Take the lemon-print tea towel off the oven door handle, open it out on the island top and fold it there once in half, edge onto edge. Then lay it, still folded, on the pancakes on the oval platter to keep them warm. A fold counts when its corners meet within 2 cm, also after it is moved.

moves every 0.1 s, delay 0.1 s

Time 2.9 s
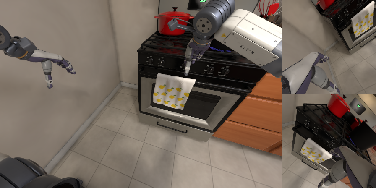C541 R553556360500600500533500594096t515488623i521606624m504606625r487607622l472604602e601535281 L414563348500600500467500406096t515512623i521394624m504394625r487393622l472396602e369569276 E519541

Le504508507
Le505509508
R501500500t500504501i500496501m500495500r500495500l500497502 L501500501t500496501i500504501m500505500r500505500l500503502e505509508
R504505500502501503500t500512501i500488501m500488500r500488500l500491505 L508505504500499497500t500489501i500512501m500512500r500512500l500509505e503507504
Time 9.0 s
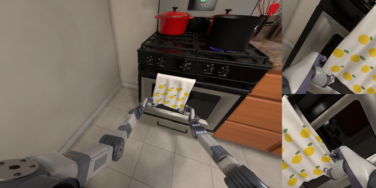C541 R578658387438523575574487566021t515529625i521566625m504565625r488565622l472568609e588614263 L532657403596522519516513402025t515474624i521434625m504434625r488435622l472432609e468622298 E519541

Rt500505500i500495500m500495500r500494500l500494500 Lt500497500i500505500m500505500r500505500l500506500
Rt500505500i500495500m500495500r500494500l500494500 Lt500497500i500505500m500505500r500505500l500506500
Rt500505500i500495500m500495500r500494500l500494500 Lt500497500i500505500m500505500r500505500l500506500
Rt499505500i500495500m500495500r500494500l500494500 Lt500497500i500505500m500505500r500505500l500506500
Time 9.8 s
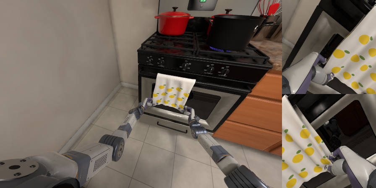C541 R578658387438523575574487566001t515539625i521556626m504554626r487551622l472553610e588614263 L532657403596522519516513402005t516466624i521446626m504446625r488447622l473447610e468622298 E519541

Rt500505499i500492498m500493499 Lt500496500i500506499m500505500
Rt500511496m500496498 Lt500494500m500505500
Rt501524491i498486495m501494496 Lt500493499
Rt503536484i497481492m501492495 Lt500492498i499505498m500503498
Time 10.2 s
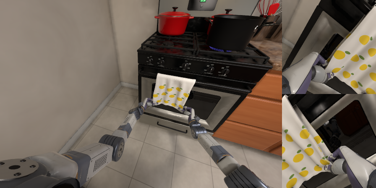C541 R578658387438523575574487566000t516538626i522554627m504550626r488548622l473549610e588614263 L532657403596522519516513402000t515465625i521449626m504450626r488452622l472451610e468622298 E519541

Rt504539481i497478490m501490494 Lt502479492i498512495m500507496
Rm501490495 Lt503468486i498519492m501510495
Rt502537482 Lt504465483i498522490m501511494
hold
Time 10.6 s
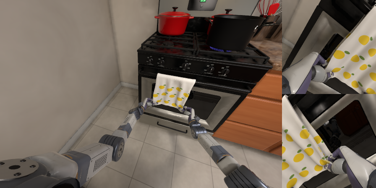C541 R578658387438523575574487566000t517541626i524554627m504550625r488547622l473549610e588614263 L532657403596522519516513402000t515463625i520449626m503452626r488453622l472451610e468622298 E519541

Ri495478490
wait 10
R500500499 L499500499
R496496491497500501500 L495496492497500501500
R493490482494500502500 L492490484493500503500
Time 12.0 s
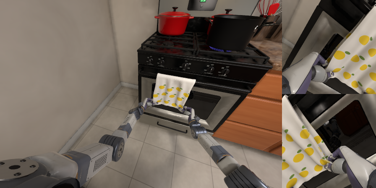C541 R578657387438523575574487566000t516542626i523554627m505550625r488547622l473549610e588614263 L532657403596522519516513402000t516463625i522449626m503454625r488453622l472451610e467622298 E519541

R494487480493500502500 L493487481493500503500e451516486
R495489484495500502500 L496489484495500501500e453505498
R495493487496500502500 L496494487495500501500e457497505
R496494488496500502500 L497493487496501500500e465495505
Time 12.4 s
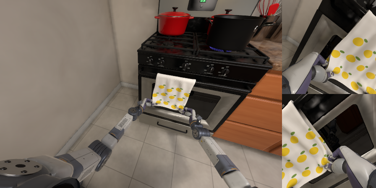C541 R576653380437527573575495566000t516542626i523554627m505550625r488547622l473549610e590623249 L529653397595528517516506402000t516463625i522449626m503454625r488453622l472451610e450628293 E519541

R496493488496500501500 L498491485496501500500
R496493488496500501500 L497493486495500501500
R496493488496500502500 L495494488495499501500
R494488483495500503500 L492489484494500502500e502511478
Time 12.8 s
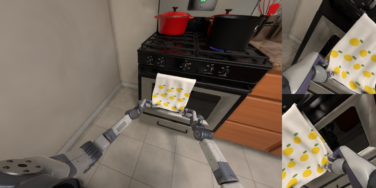C541 R574651375437530571575500566000t516542626i523554627m505550625r488547622l473549610e584628242 L528651391594529515515501401000t516463625i522449626m503454625r488453622l472451610e443629290 E519541

R490477473490499504500e487512476 L489478474490500504500e493510476
R488466465487500504500e488511475 L487467466487500505500e487508478
R490459465488500504500e493507482 L486460467487499505500e488505485
R491457470489500504500e505501490 L488457471488500504500
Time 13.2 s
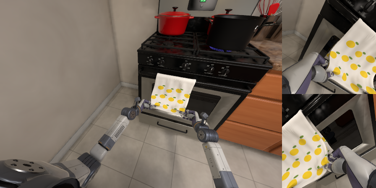C541 R570642363435537567575513565000t516542626i523554627m505550626r488547622l473549610e579633233 L523642380593536511517487402000t516463625i522449626m502454625r488453622l472451610e441633280 E519541

R491453474490500504500e519495498 L491454474490501503500
R491451478491499503500e520492506 L493452477491501503500
R491450481492499503500 L494449480492501503500
R492448484492499503500 L495447483492501503500
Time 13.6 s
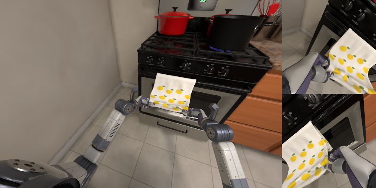C541 R567625352434542562574525562000t516542626i523554627m505550626r488547622l473549610e583632231 L519626370591542506518475405000t515463625i522449626m502454625r488453622l472451610e438633279 E519541

R493448486492499503500e512486530 L496448485492501503500
R495446488493499502500e510483535 L497447487493501502500
R495446491495499502500e509479537 L498446490495502502500
R496446493497499501500e517473536 L499445493497502501500
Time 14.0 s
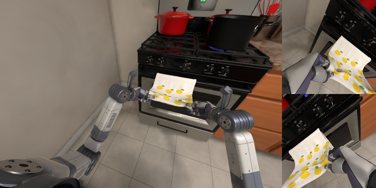C541 R564601345432546557573536558000t516542625i523554627m505550626r488547622l473549610e587627242 L516601362589546502520464409000t515463625i522450626m502454625r488453622l472451610e441628291 E519541

R497445495e531464532 L499445495
R498445497501499500500e541455527 L500445496501501500500
R499446499e542450523 L501446498
R500446501501500500500e534448523 L501446500e502461537
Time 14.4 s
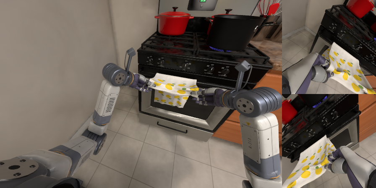C541 R563581342431547555572538558000t516542625i523554627m505550626r488547622l473549610e599613255 L515581359588547499520462410000t515463625i522450626m502454625r488453622l472451610e447617307 E519541

R501445502501500499500e527447522 L501445502501500499500e487452539
R500445501e517450522 L500445502502500499500e478446537
R500446501501499500500e515450518 L500446502e478443531
R500446502502499500500e514447514 L501446502501501499500e479440526
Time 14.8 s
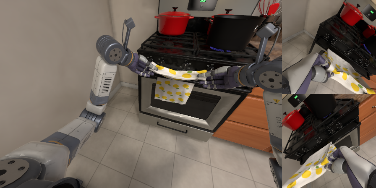C541 R563555343432547556573536558000t516542625i523554627m505550626r488547622l473549610e610591265 L516555359589546500519464409000t515463625i522450626m502454625r488453622l472451610e444598322 E519541

R501446502e511448511 L501446501501500499500e480440520
R501445501502500500500e506448510 L500446501502500499500e484440515
R500446501e505448507 L500446502e488442510
R500446502501500499500 L500446502e497447507
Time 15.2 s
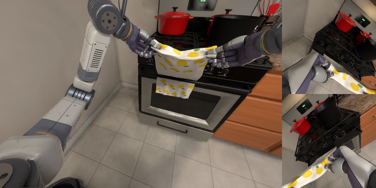C541 R563532343431546557572535560000t516542625i523554627m505550626r488547622l473549610e615569270 L516532360589546501519465408000t515463625i522450626m502454625r488453622l472451610e436573332 E519541

R501446502502500499500e499450503 L500445502501500499500e506451505
R500446501e496451502 L501445501502500499500e503450500
R501446501 L501446501e505452498
R500451501501500500500 L500451502e508458496
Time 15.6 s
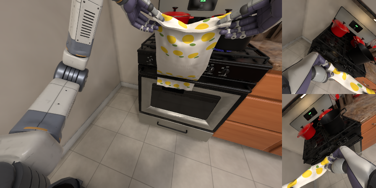C541 R563508344432545558573533560000t516542625i523554627m505550626r488547622l473549610e614547272 L517509361589545501518467408000t515463625i522450626m502454625r488453622l472451610e436550334 E519541

R500463502 L500463502501500500500e509470496
R500478501 L501478501e506483497
R500490501501500500500 L501491500e503493499
L500498500e501499500
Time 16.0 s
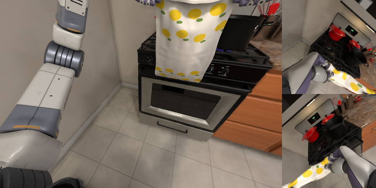C541 R563492345432545558573532560000t516542625i523554627m505550626r488547622l473549610e609534274 L517492362589545502519468407000t515463625i522449626m502454625r488453622l472451610e439536332 E519541

hold
hold
hold
hold
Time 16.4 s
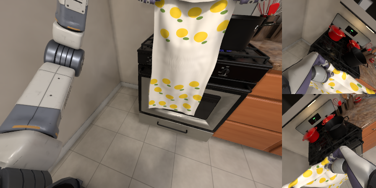C541 R563491345432545558573532561000t516542625i523554627m505550626r488547622l473549610e609534274 L517492362589545502519468407000t515463625i522449626m502454625r488453622l472451610e440535332 E519541

R501500500 L501500500
hold
hold
hold
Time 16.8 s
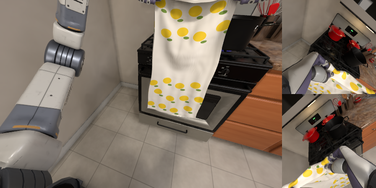C541 R564491345432545558573532561000t516542625i523554627m505550626r488547622l473549610e609534274 L517492362589545502519468407000t515463625i522449626m502454625r488453622l472451610e440535332 E519541

R500500499
hold
hold
hold
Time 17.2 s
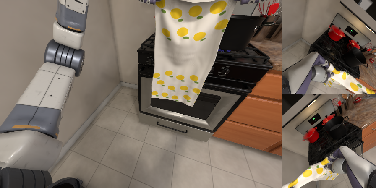C541 R564491345432545558573532561000t516542625i523554627m505550626r488547622l473549610e610534274 L517492362589545502519468407000t515463625i522449626m502454625r488453622l472451610e440535332 E519541

L500499500
R500497500e500497500 L500497500e500498500
R500494500e500494500 L500494500e500495500
R500491500e500490500 L500491500e500492500
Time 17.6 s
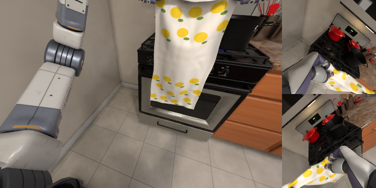C541 R564491345432545558573532561000t516542625i523554627m505550626r488547622l473549610e610534274 L517491362589545502519468407000t515463625i522449626m502454625r488453622l472451610e440535332 E519541

R500488500e500488500 L500488500e500489500
R500484500e500484500 L500485500e500485500
R500481500e500481500 L500481499e500482500
R500479500e500479500 L500478499e500479500
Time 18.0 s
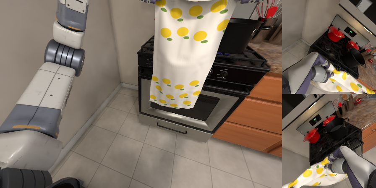C541 R564491345432545558573532561000t516542625i523554627m505550626r488547622l473549610e609533274 L517491362589545502519468407000t515463625i522449626m502454625r488453622l472451610e440535332 E519541

R500476500e499476500 L500476500e500477500
R500474500e499475500 L500475500e501476500
R500475500e499475500 L500475500e501476500
R500477499e500477500 L500476500e500477500
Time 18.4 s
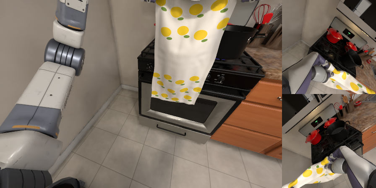C541 R564490345432545558573532561000t516542625i523554627m505550626r488547622l473549610e609533274 L517490362589545502519468407000t515463625i522449626m502454625r488453622l472451610e441535332 E519541

R500477500e500477500 L500476500e499477500
R500478500e500478500 L500478500e499478500
R500478500e500478500 L500478500e499479500
R500478500e500478500 L500478500e499479500
